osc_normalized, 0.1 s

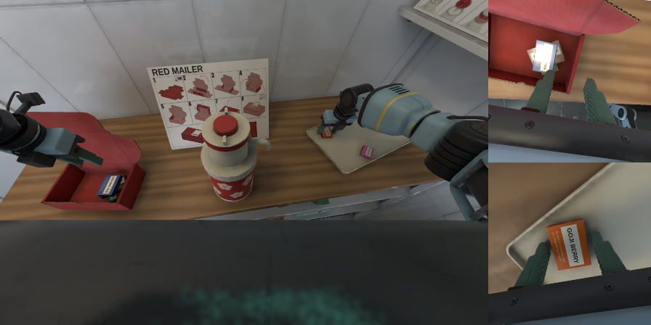R 663 -365 21, 21 -1 -98, 3 -100 1, 56. L 384 405 203, 21 0 -98, 0 -100 1, 40. Base. Head 0 57. Camera 155 0 554, 54 0 -84, 0 -100 0

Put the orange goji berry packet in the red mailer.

[0.000, 0.000, 0.000, 0.000, 0.000, 0.000, 0.30, 0.000, 0.000, 0.000, 0.000, 0.000, 0.000, 0.27, 0.000, 0.000, 0.000, 0.000, 0.000]
